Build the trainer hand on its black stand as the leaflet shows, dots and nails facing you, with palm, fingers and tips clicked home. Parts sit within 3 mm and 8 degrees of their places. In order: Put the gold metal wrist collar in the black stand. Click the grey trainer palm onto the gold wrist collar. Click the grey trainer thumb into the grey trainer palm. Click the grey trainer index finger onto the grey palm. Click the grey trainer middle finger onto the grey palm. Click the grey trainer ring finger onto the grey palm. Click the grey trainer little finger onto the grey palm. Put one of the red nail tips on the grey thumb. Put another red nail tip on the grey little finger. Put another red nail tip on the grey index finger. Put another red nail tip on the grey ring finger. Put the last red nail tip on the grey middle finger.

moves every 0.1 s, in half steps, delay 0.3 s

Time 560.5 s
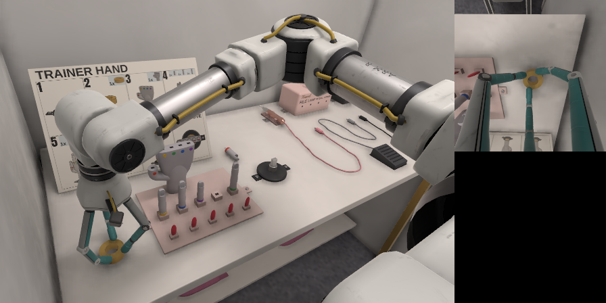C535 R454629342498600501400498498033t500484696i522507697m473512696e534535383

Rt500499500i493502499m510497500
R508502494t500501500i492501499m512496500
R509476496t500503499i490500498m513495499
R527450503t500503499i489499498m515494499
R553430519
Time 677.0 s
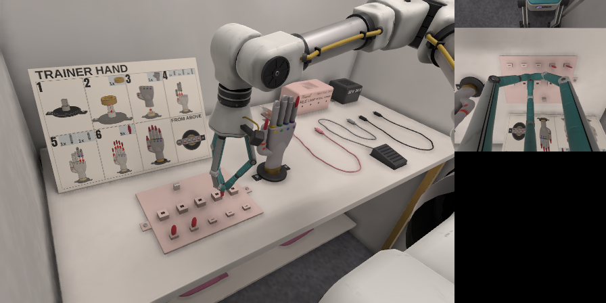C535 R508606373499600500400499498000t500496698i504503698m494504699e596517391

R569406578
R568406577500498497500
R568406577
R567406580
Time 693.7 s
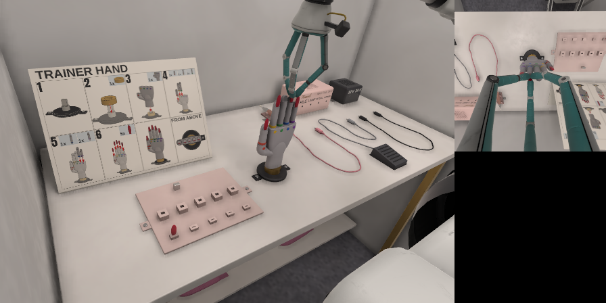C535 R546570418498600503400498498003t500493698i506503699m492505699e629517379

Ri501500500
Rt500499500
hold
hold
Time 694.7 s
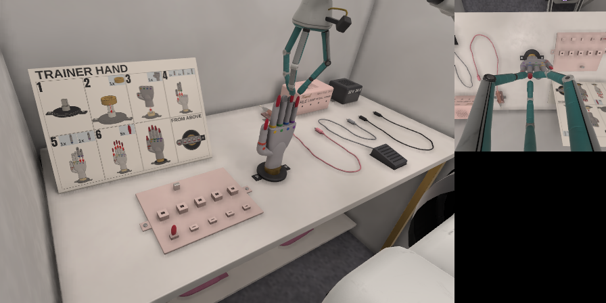C535 R546567418498600503400498498014t500486699i512507699m488507699e629517379

R412514408e453474514
R407532405e450480516
R409548405
R411558407
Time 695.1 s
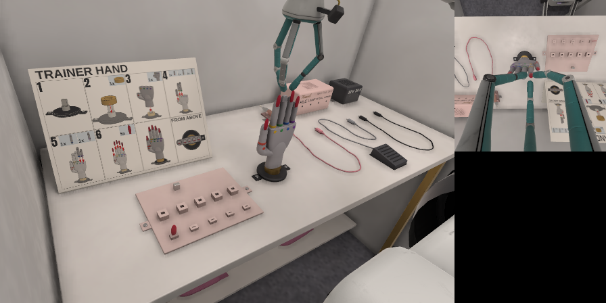C535 R537563409498600503400498498014t500486699i512507699m488507699e624512380

R413566410497500500500
R414570412e432496522
R418574414
R419576415498500501500
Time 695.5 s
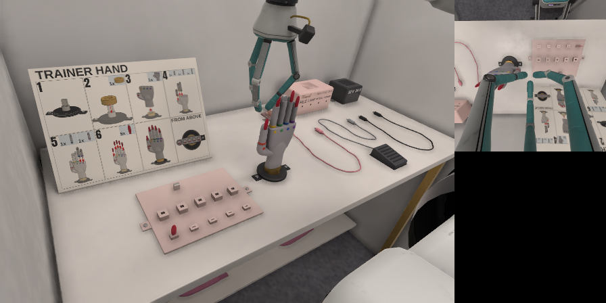C535 R522571395499600503400499499014t500486699i512507699m488507699e615508383

R421580414
R420580417498500501500e408512519
R420582417e404516517
R420582417498500501500e398514512
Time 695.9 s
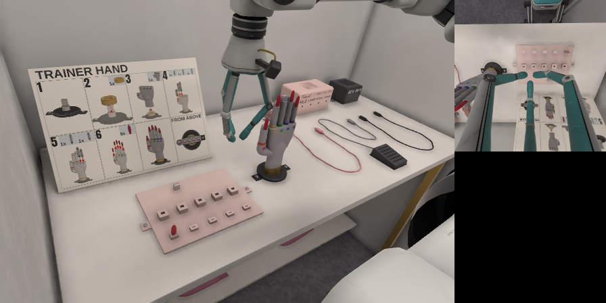C535 R509583381500600502400500499014t500486699i512507699m488507699e602507386

R420584417
R423582417498500501500
R425584421
R431586429498500501500
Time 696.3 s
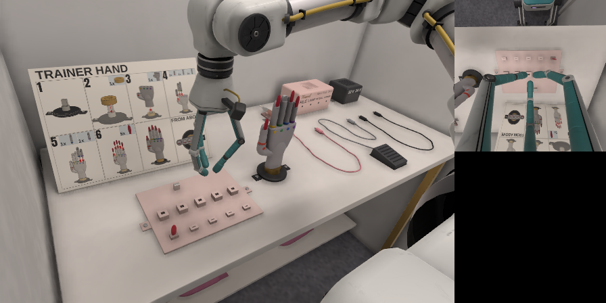C535 R496597368500600501400500499014t500486699i512507699m488507699e585509389

R449582446
R471572467e452538502
R487548482
R497524492
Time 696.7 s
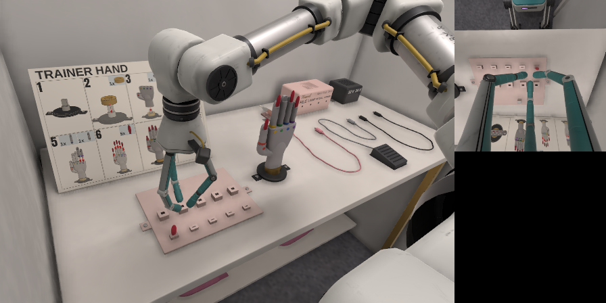C535 R484611356500600500400500499014t500486699i512507699m488507699e567513390

R499508496
hold
hold
hold
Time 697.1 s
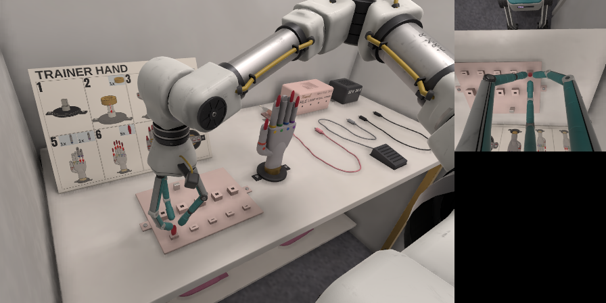C535 R481619353500600500400500499014t500486699i512507699m488507699e561518390

hold
R499506498
R499514498500498500500
R499522498
R498522497t500502500i499499500m502499500
R498518497t500504500i497498500m504498500
R499512498t500504500
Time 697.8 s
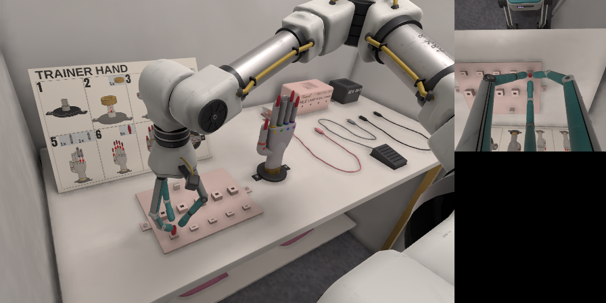C535 R481620353500600500400500499014t500486699i512507699m488507699e561519390

Rt500504500i497498500m504498500
R500502497t500504500i497498500m504498500
Rt500504500i497498500m504498500
Rt500499500i496498500m499500500
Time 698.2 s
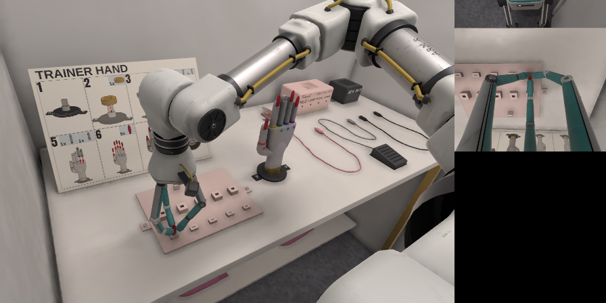C535 R481623353500600500400500498007t500490699i509505699m492505699e560521391

Rt500501500i500501500m501499500
Rt500507497i493496497m509494496
Rt500513495i486492493m517490493
Rm516491493
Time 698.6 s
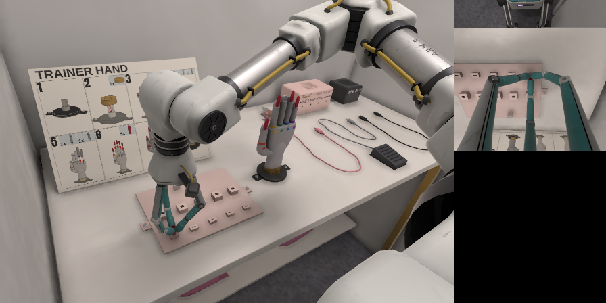C535 R481624353500600500400500498003t500492700i507503699m493504700e560521391

Rm516491493
Rt500511496i486493494
Rm517490492
hold
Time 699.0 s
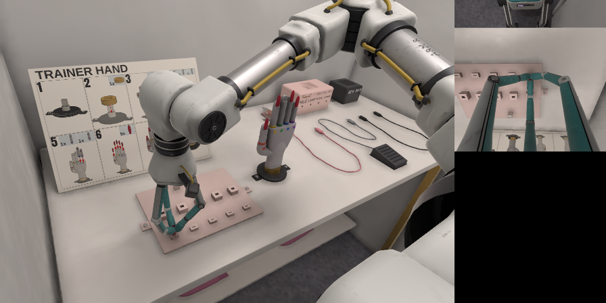C535 R481624353500600500400500498000t500494699i505503698m494504699e560521391

Rt500512496i485492494m518489492
Ri485492493
R500492497t500512495i484492493m519489491
R500484497
R500470497t500513495
R502454499i483491492m520488490
R514436512i482491492
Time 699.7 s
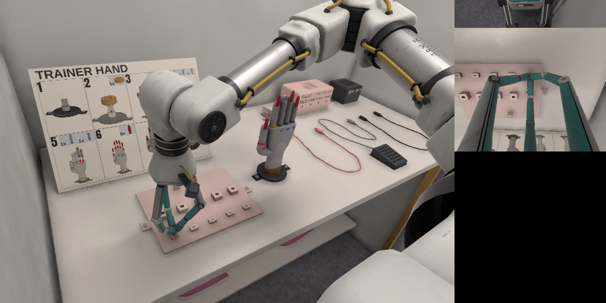C535 R481624353500600500400500498000t500495699i505503698m494504699e560521391

R533422533t500513495m521487490
R559416554m521487489e592460500
R574416568t500514494i481491491m522487489e613462500
R584420575
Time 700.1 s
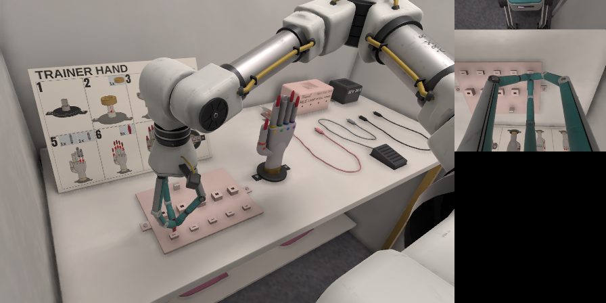C535 R482618354499600500400499498000t500495698i505503698m494504699e562518390

R586422578
R587424580
R589424582
R589424582e609494480
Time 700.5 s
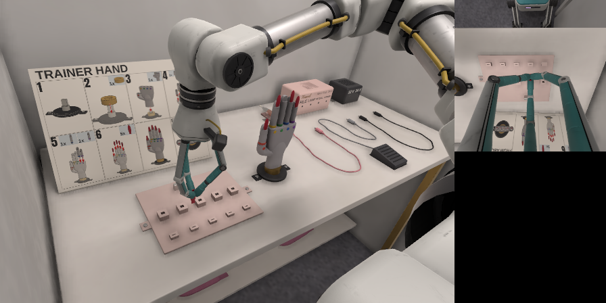C535 R492604364499600500400499498000t500495698i505503698m494504699e579512391

R589424582e601494476
R587422580
R587424580
R587422580
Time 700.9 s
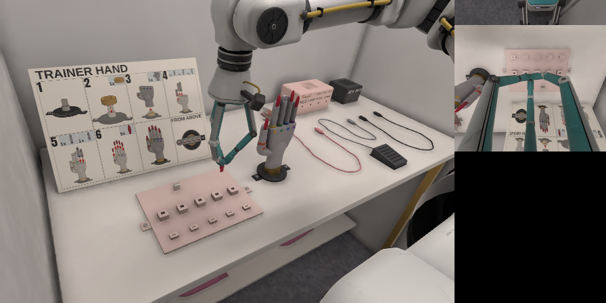C535 R507593378499600500400499498000t500495698i505503698m494504699e598511389

R587424580
R587422580e564508476
R587424580e554502476
R582428576
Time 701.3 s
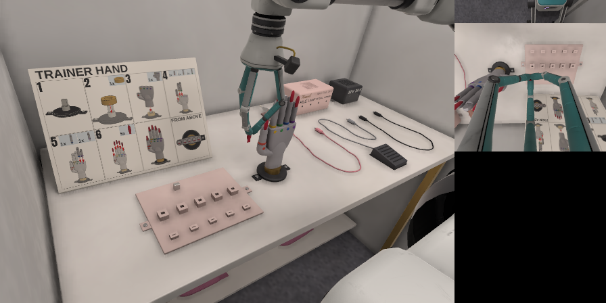C535 R521580391499600500400499498000t500495698i505503698m494504699e613511384

R572440569t500513495i480492491
R552460561500498497500
R527486552
R509502540
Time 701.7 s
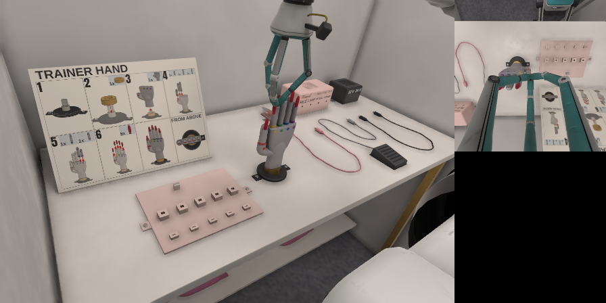C535 R535568405499600500400499498000t500495698i505503698m494504699e623511380

hold
R499504508
hold
R499498496503500500500
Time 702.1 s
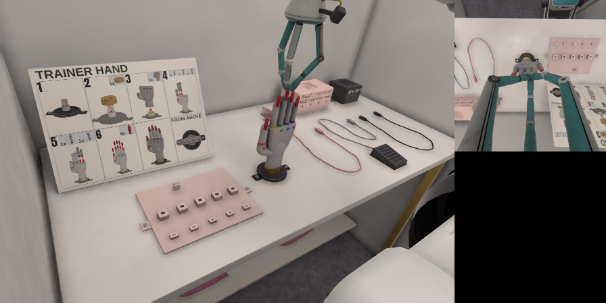C535 R542565414500600499400500497000t500495698i505503698m494504699e624512380

hold
hold
hold
R499498498
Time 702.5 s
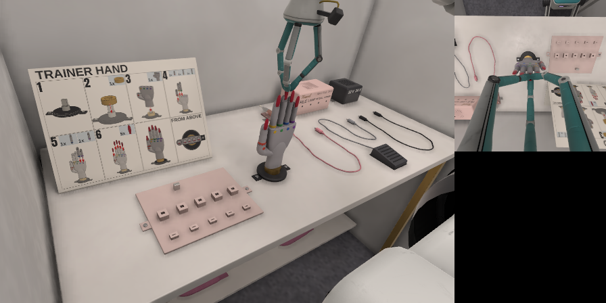C535 R542566416500600500400500497000t500495698i505503698m494504699e624513380

hold
hold
hold
R500498497498506504500
